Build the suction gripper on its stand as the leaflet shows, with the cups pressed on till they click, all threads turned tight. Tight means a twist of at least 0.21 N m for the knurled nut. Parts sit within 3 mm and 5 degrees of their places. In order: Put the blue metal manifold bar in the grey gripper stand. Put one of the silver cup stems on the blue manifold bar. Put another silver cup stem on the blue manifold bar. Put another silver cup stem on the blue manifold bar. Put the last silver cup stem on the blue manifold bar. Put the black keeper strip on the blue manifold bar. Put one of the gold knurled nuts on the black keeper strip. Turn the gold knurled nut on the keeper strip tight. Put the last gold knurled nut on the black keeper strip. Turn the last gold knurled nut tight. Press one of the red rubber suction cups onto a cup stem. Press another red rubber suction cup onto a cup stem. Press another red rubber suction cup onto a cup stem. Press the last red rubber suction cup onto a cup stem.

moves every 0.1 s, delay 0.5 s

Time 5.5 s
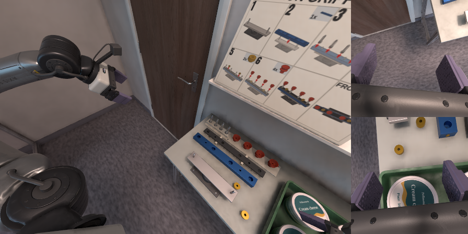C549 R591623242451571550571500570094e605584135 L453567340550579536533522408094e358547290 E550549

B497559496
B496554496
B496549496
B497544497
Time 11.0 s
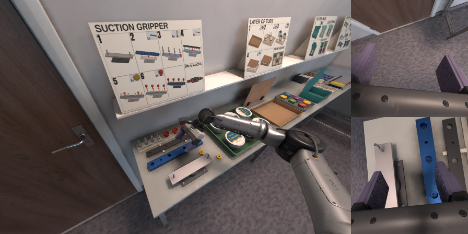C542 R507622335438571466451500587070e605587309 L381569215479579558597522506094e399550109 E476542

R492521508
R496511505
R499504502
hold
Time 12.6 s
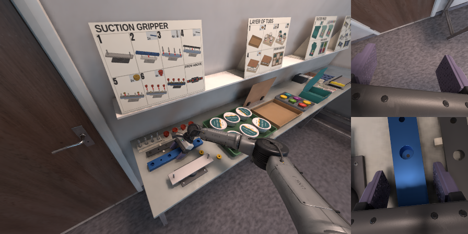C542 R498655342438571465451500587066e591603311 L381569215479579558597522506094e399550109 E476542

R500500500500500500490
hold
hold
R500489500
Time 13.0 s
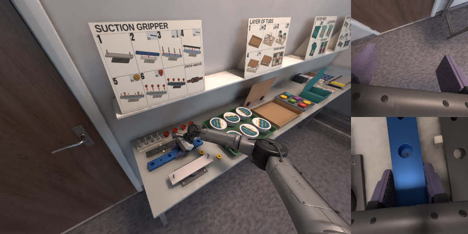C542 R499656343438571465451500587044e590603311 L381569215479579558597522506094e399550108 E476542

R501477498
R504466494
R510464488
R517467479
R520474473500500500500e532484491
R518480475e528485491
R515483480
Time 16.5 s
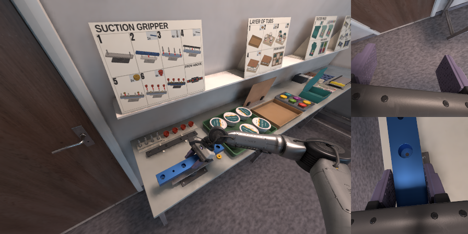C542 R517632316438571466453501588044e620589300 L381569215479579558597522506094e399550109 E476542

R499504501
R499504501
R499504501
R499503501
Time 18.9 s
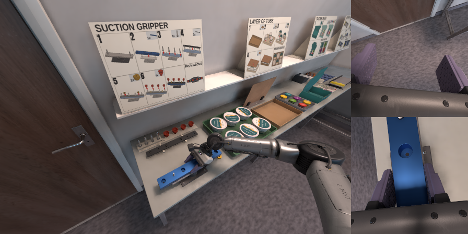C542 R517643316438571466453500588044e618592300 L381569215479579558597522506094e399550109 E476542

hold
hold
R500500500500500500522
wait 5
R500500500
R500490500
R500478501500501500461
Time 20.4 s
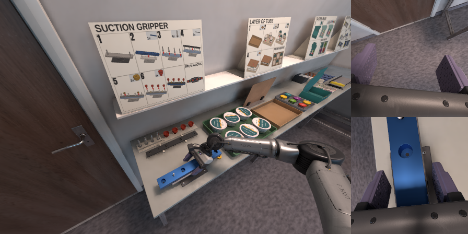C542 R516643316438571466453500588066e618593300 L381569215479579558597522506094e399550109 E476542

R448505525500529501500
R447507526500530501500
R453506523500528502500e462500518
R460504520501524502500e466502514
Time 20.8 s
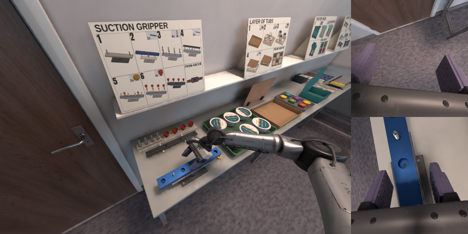C542 R512631319435571473461500592055e618589301 L381569215479579558597522506094e399550109 E476542

R467505517501520501500e467506511
R469505516500519501500
R463506520500523501500
R455507524501528500500
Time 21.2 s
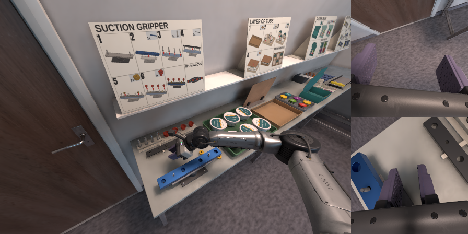C542 R491633329428570501501500600027e605589309 L381569215479579558597522506094e399550109 E476542

R449508525501531500500
R450508525501531501500
R459506520501526501500
R471505515501519501500
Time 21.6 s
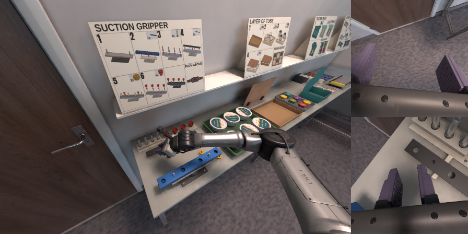C542 R477634336430568522530501595027e591591314 L381569215479579558597522506094e399550109 E476542

R484503509501511500500
hold
hold
hold
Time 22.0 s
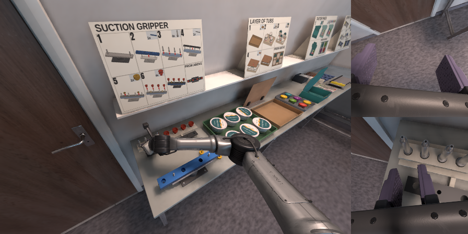C542 R456637347445568549567501574027e566601315 L381569215479579558597522506094e399550109 E476542

R500501500500501500500
hold
R498503502
R495507506
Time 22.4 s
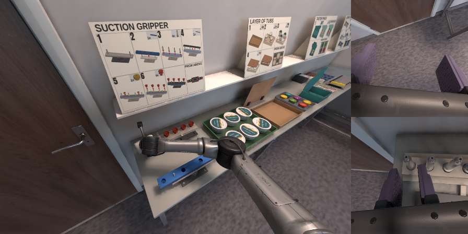C542 R450638350452567556576500565027e554603313 L381569215479579558597522506094e399550109 E476542

R490513510
R485517514e481502496
R484519516
R486515515
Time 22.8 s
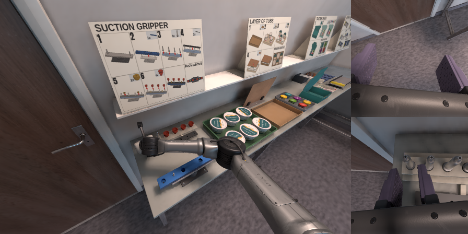C542 R450638350452567557577500564027e553604313 L381569215479579558597522506094e399550109 E476542

R490512511500500499473
R495507506
R498503503
hold
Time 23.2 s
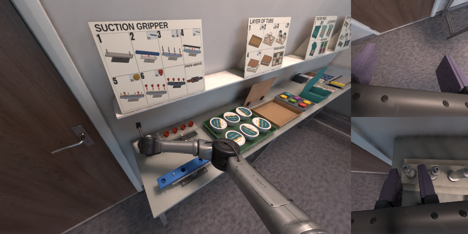C542 R445644355452567557577500564027e548605312 L381569215479579558597522506094e399550109 E476542

hold
hold
hold
hold
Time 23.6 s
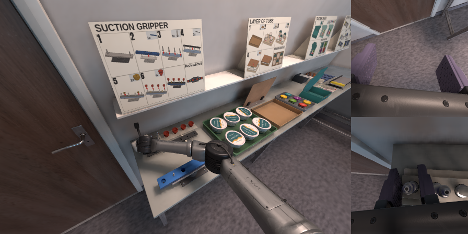C542 R442648359453568557577500564027e542606310 L381569215479579558597522506094e399550109 E476542

R500488500
R501477499
R509473497500501501500
R521478493500503500500
R538483489500504500500
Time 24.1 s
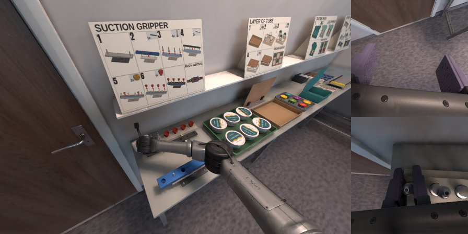C542 R442648359453568557577500564013e541606310 L381569215479579558597522506094e399550109 E476542

R549487486500506500500
R555490487500507500500e552496505
R556490487499507500500
R556490488499506500500
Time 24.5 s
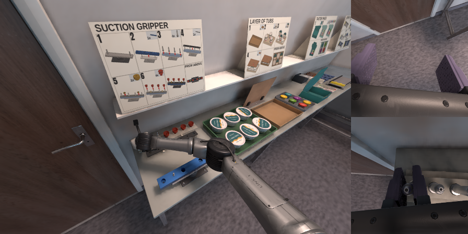C542 R443641358453567557577500564013e544603312 L381569215479579558597522506094e399550108 E476542

R556491487500507499500
R556491487500507499500
R556491488500507500500e549491492
R557492491499507500500
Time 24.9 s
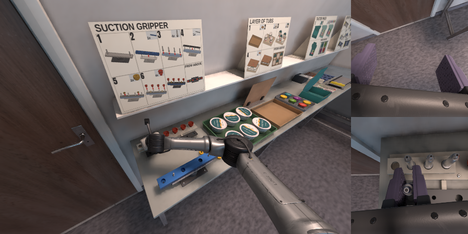C542 R462635353457567561582500557013e562602315 L381569215479579558598521506094e399550109 E476542

R558493492499507500500
R559494493500507500500
R559496495500507500500
R559497497500507500500e549486475
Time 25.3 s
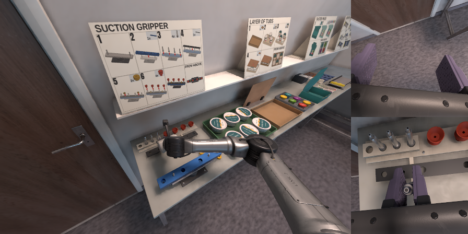C542 R485631347464567565587500549013e584600313 L381569215479579558597522506094e399550108 E476542

R559498498500507499500e547483473
R559498498500507499500e546484469
R558499497499507500500e543484466
R552500497499506500500e538483467
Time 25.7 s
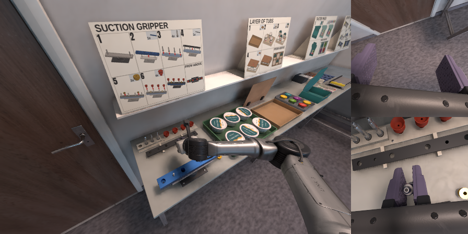C542 R509627343470567568591500541013e605596307 L381569215479579558597522506094e399550108 E476542

R544503498500505500500e530484471
R529510500
R514516500500502500500
R504512500
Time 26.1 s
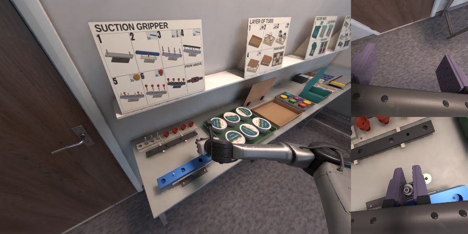C542 R534626342477567570595500531013e625590295 L381569215479579558597521506094e399550108 E476542

hold
R501500500
hold
hold
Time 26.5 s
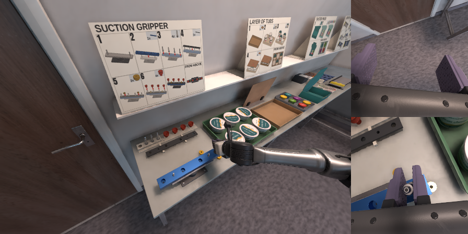C542 R552628341482567572597500525013e638584284 L381569215479579558598521506094e399550109 E476542

hold
hold
hold
hold
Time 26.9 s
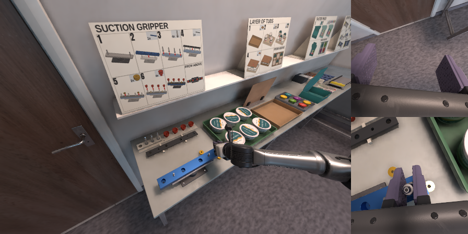C542 R554631341483568572597500523013e638585283 L381569215479579558597522506094e399550108 E476542

R499500500
R499501500
R500502500
R500503500
R500504500
R500505500
R501506500
R500506500
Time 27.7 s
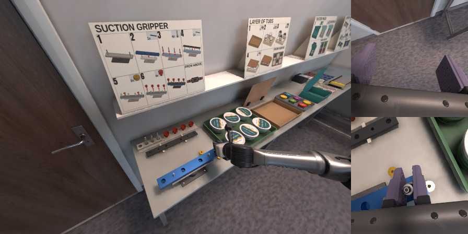C542 R553631341483568572597500523013e638585283 L381569215479579558597522506094e399550108 E476542

R500504500
R500504500
R500505500
R500505500
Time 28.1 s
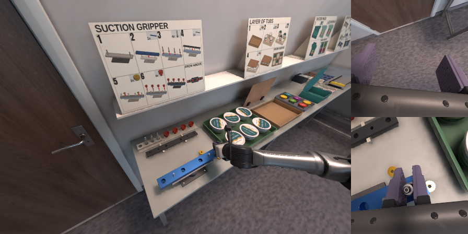C542 R553633341483568572597500523013e638586283 L381569215479579558597522506094e399550108 E476542

R500504500
hold
hold
R500500500
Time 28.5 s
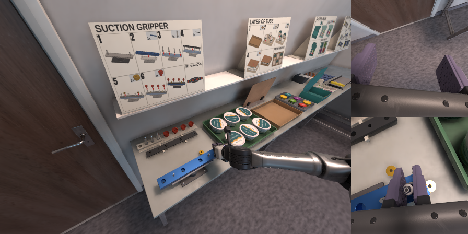C542 R553635341483568572597500523013e637586283 L381569215479579558597522506094e399550108 E476542

hold
hold
hold
R500500500500500500513
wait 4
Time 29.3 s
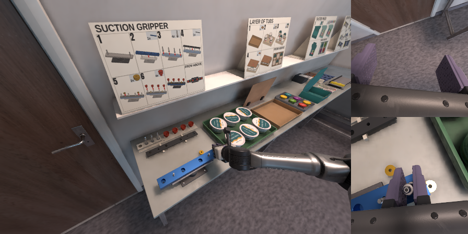C542 R553636341483568572597500523013e637587284 L381569215479579558597522506094e399550108 E476542

hold
R500495500
R500484500
R500473500
R500466501
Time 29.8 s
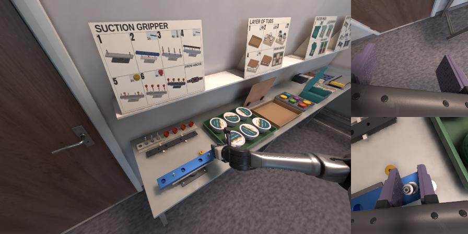C542 R553636341483568572597500523026e637587284 L381569215479579558597522506094e399550108 E476542

R495467501500499500500
R487479502500498500500
R475492504500497500500
R460500506500495500500
R449504507500493500500e462514534
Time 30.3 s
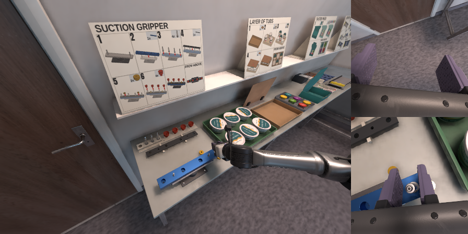C542 R553630341483568572597500523026e638585283 L381569215479579558597522506094e399550108 E476542

R444506508500493500500
R442506508500492500500
R442507507500492500500
R442508507500492500500
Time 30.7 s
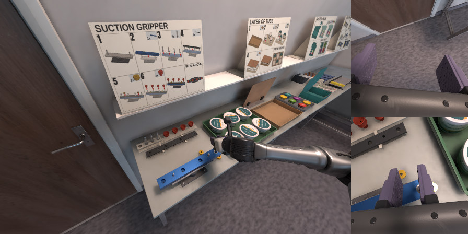C542 R548621342481568571597500526026e635585286 L381569215479579558597522506094e399550109 E476542

R442509508500492500500e452511522
R442511508500492500500e451509519
R443513508500492500500e452511515
R444515507500492500500e452511512
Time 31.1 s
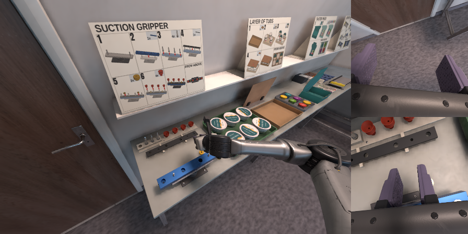C542 R525623345474568569593500536026e618591300 L381569215479579558597522506094e399550109 E476542

R444516507500492500500e452510509
R444516507500492500500e452509506
R445517507500492500500e451509503
R450515507500493500500e455506501
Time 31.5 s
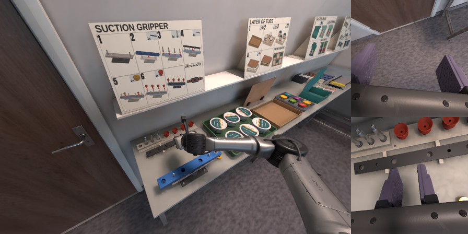C542 R501627349466568565589500546026e598597310 L381570215479579558597522506094e399550108 E476542

R461512505500494500500e464504500
R474508504500496500500e477502499
R489504502
hold
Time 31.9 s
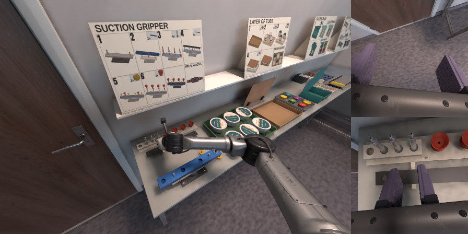C542 R477634352459569560583499556026e577601314 L381569215479579558597522506094e399550109 E476542

hold
hold
hold
R496505504
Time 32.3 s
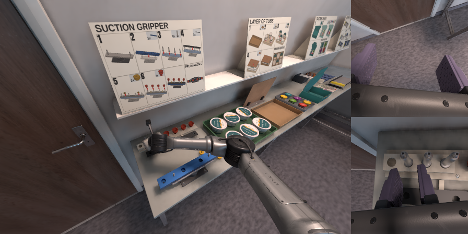C542 R459639354455569556578499563026e561603314 L381569215479579558597522506094e399550109 E476542

R491511509500500501500
R486516514
R484517517
R486516516
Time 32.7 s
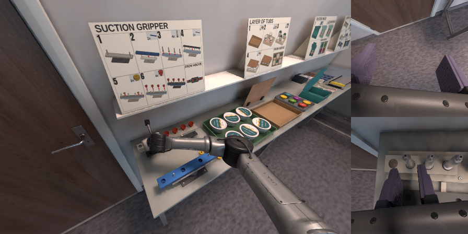C542 R459639354454569556577499563026e560603314 L381569215479579558597522506094e399550108 E476542

R489513513500500500474
R494508508
R497504504
hold
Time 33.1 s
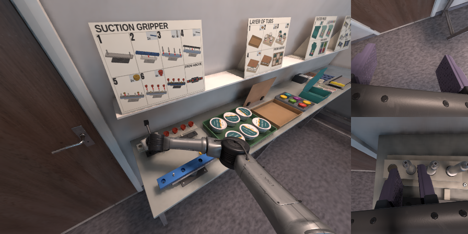C542 R456643358454569556577500563026e556605313 L381569215479579558597522506094e399550108 E476542

hold
hold
hold
hold
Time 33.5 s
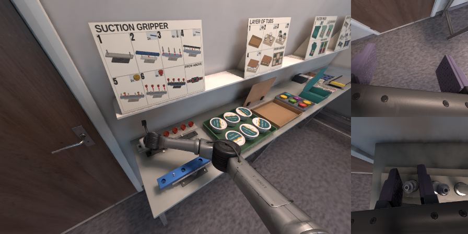C542 R451648363454569556577500563026e549606312 L381569215479579558597522506094e399550109 E476542

hold
R500488500
R502478499
R508475497500501500500
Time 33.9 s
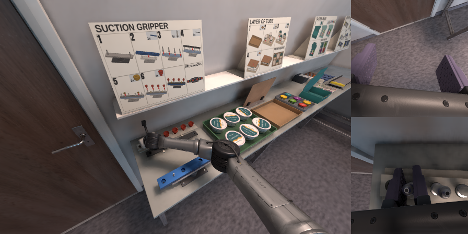C542 R450649363454569556577500563014e549606312 L381569215479579558597522506094e399550108 E476542

R518480493499502500500
R532485486500503500500e535493506
R544489481500504500500
R550491479500505500500
R551492479499506500500
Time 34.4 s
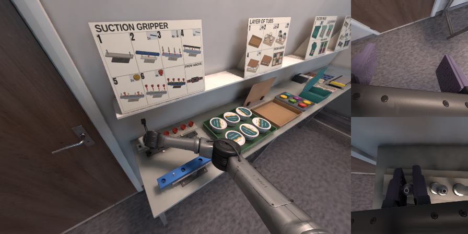C542 R451644363454568556577500563013e550604313 L381569215479579558597522506094e399550109 E476542

R550492478499506500500
R547491479500505500500
R539493483500504499500e535493495
R530495488500504499500
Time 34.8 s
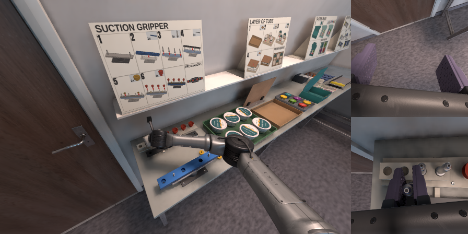C542 R463637358456568558580500560013e564602315 L381569215479579558597522506094e399550108 E476542

R530494488500504500500
R536494484500504500500
R545493480500504500500
R549491479500505500500
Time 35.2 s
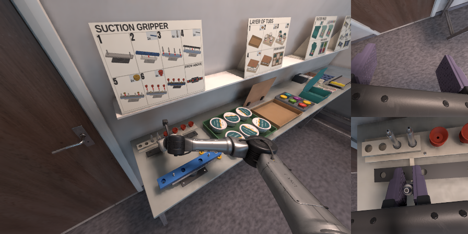C542 R484633349461568561585501553013e584602313 L381569215479579558597522506094e399550108 E476542

R551490479499506500500
R550491479499506500500e544485479
R545494481500505500500e539486478
R538499484500504499500e531488480
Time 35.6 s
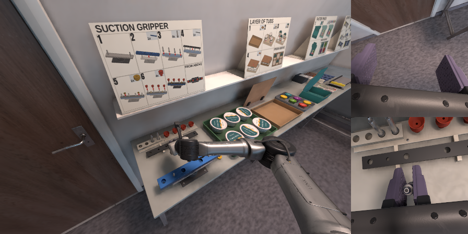C542 R498631343464568564587500549013e596599310 L381569215479579558597522506094e399550108 E476542

R524507489500503499500
R511514495
R503511499
R501505500
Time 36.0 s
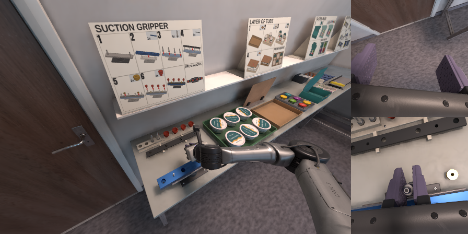C542 R519627334469569566591501542013e615595302 L381569215479579558597522506094e399550108 E476542

hold
hold
hold
hold
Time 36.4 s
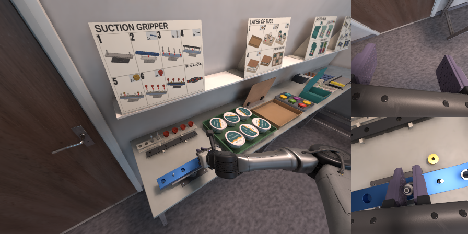C542 R530629329473569567593500538013e624593295 L381569215479579558597522506094e399550108 E476542

R499501500
R499503500
R500504500
R500505500
R500506500
R500506500
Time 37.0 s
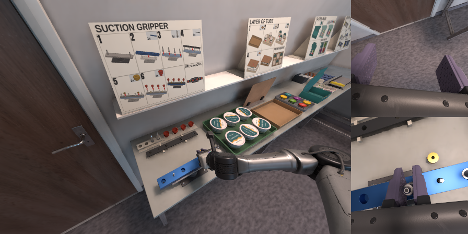C542 R530630329473569567593500538013e624593295 L381569215479579558597522506094e399550108 E476542

R501507501
R501505500
R501505500500500500500
R501505501
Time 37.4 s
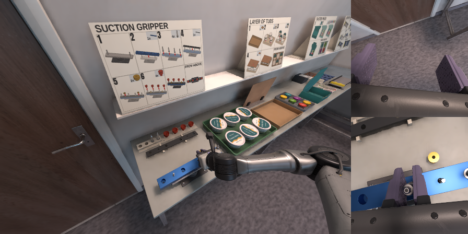C542 R530632329473569567593500538013e624594295 L381569215479579558597522506094e399550109 E476542

R500505501
hold
R501501500
hold
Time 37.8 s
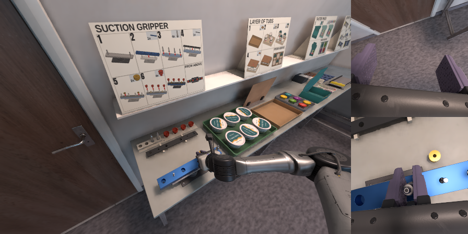C542 R530635329472569567593500538013e624595295 L381569215479579558597522506094e399550109 E476542

hold
R501501500500500500513
hold
hold
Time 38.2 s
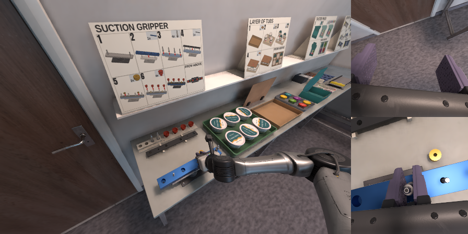C542 R530636329472569567593500538013e624596295 L381569215479579558597522506094e399550109 E476542

hold
hold
hold
R499493500
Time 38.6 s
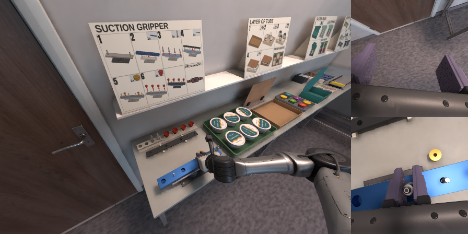C542 R530636329472569567593501538014e624596295 L381569215479579558597522506094e399550108 E476542

R499482500
R496472502
R489468506500499500500
R477477511499497499500
R464492517498496499500e468501523
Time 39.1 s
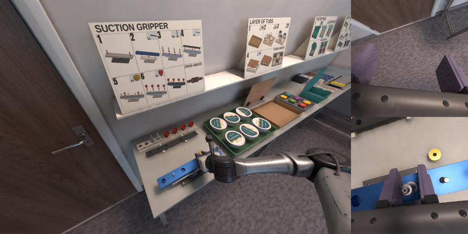C542 R530637329472569567593501538026e624596294 L381569215479579558597522506094e399550108 E476542

R455505521498495499500e459505525
R451511523499495499500
R454513521499495499500
R461512518499495500500
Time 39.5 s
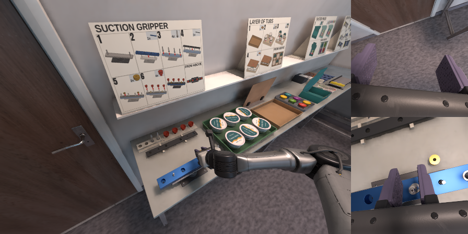C542 R528627330472569567592501538026e623593297 L381569215479579558597522506094e399550109 E476542

R467510515499496500500
R471509514499497499500
R467510515499496499500
R459512519498495499500
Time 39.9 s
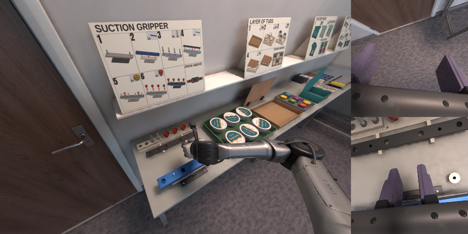C542 R511626338469571563590500544026e607595306 L381569215479579558597522506094e399550108 E476542

R453514522498494499500e455502509
R451514523499494499500
R457512520499495500500
R468510515499497500500
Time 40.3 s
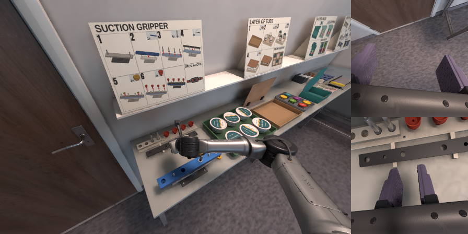C542 R496631345466572560587500549026e593599311 L381569215479579558597522506094e399550109 E476542

R481506509499498500500
R492502504
hold
hold
